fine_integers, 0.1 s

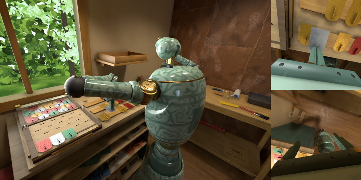R 337 -432 240, 0 1 -100, -86 -50 -1, 110. L 349 252 100, -1 0 -100, 1 -100 0, 3. Base. Camera -266 687 567, 62 -68 -40, -72 -69 6
33710,-43159,24027,-27153,15627,-5,11000,34854,25184,9985,-31393,-99,90,290,0,0,0

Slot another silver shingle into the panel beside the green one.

33716,-43132,24032,-27158,15632,-11,11000,34216,30365,10307,-31357,-121,287,0,-16,15,2
